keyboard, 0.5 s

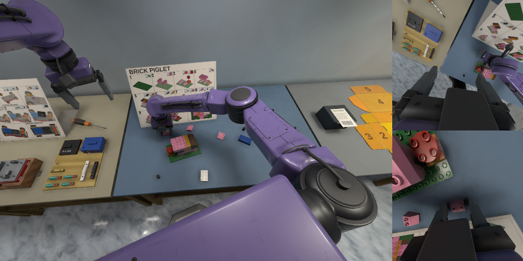R -158 674 417, 0 100 0, -99 0 -12, 50. L -329 357 346, 0 100 0, 92 0 38, 94. Base. Camera 696, 0 84 54, 100 0 0

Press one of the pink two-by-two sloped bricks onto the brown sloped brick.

R> f1 x40
